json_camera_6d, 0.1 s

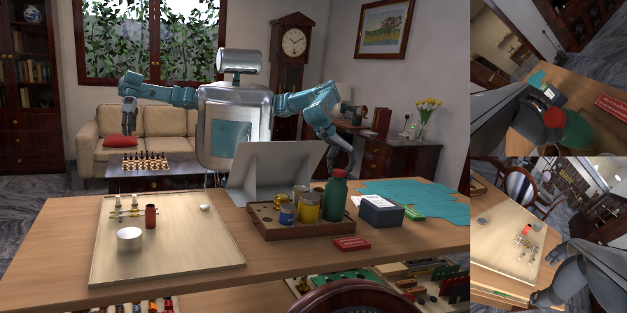R -428 -107 1353, -5 96 28, 1 28 -96, 67, tips 16 6 124, 24 87 125, 7 88 126. L 366 49 1165, -6 96 28, -99 -2 -15, 40, tips 16 -19 124, 24 -74 125, 7 -74 125. Base. Camera 1391, 6 -96 -28
{"right": {"position": [-0.428, -0.107, 1.353], "rotation": [0.998, 0.051, 0.021, 0.006, 0.282, -0.959], "gripper": 0.067, "thumb": [0.016, 0.006, 0.124], "index": [0.024, 0.087, 0.125], "middle": [0.007, 0.088, 0.126]}, "left": {"position": [0.366, 0.049, 1.165], "rotation": [0.142, 0.285, -0.948, -0.988, -0.018, -0.154], "gripper": 0.040, "thumb": [0.016, -0.019, 0.124], "index": [0.024, -0.074, 0.125], "middle": [0.007, -0.074, 0.125]}, "base": [0.000, 0.000, 0.000]}

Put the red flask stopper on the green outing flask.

{"right": {"position": [-0.427, -0.107, 1.353], "rotation": [0.998, 0.052, 0.021, 0.006, 0.282, -0.959], "gripper": 0.067, "thumb": [0.016, 0.005, 0.124], "index": [0.024, 0.087, 0.125], "middle": [0.007, 0.088, 0.126]}, "left": {"position": [0.366, 0.054, 1.167], "rotation": [-0.266, 0.263, -0.928, -0.962, -0.134, 0.238], "gripper": 0.025, "thumb": [0.017, -0.045, 0.118], "index": [0.023, -0.060, 0.123], "middle": [0.006, -0.061, 0.122]}, "base": [0.000, 0.000, 0.000]}
